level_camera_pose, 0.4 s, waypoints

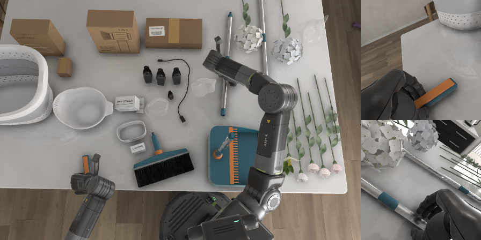R 218 1231 567, -13 98 13, 99 14 -5, 29, tips 15 25 124, 21 70 126, 4 69 125, -12 71 122, -27 71 110. L -366 1230 122, -1 96 27, 100 -1 7, 20, tips 16 -28 124, 21 -64 125, 4 -63 125, -13 -64 121, -28 -61 109. Camera 2171, 1 96 28, 100 -1 0
R554808392487598513599514495029t500500500i500500500m500500500r500500500l500500500 L408807281499596527600499507020t500500500i500500500m500500500r500500500l500500500

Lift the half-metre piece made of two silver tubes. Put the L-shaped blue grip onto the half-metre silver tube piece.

R554807399487598513599514495032m500501501 L408807280498596527600499508005t500473490i499515495m501508497r500502500l500501500
